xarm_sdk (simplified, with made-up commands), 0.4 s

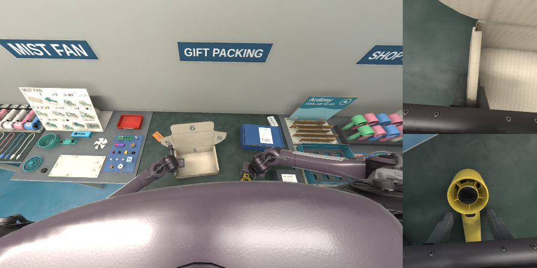R 274 -295 836, 0 0 -100, 43 90 0, 58. L 386 119 821, 30 1 -96, 1 -100 0, 8. Base. Head -6 60. Camera 119 -8 1639, 49 -5 -87, -10 -99 0
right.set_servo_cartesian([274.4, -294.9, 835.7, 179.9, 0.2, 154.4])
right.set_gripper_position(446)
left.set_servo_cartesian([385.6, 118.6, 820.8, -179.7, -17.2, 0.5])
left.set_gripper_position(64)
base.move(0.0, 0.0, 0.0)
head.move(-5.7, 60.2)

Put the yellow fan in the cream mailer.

right.set_servo_cartesian([274.5, -294.7, 820.1, 179.9, 0.3, 154.3])
left.set_servo_cartesian([385.1, 119.7, 817.2, -179.4, -18.0, 0.4])
left.set_gripper_position(0)
